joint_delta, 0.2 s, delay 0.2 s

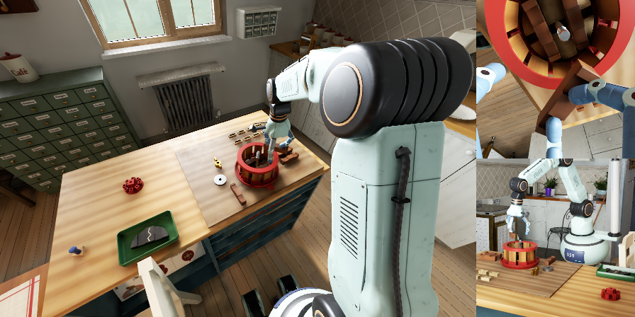R joints 12 20 92 -4 56 33, 492 -131 169, 2 -10 -99, 73 -68 9, 63, tips 0 -69 147, 23 11 132, -22 10 132. Torso joints 237. Base. Camera 50 184 664, 64 -22 -73, -33 -94 0

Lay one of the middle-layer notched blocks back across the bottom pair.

R382498487435524985485t500500500i495500498m505500498 B500500500
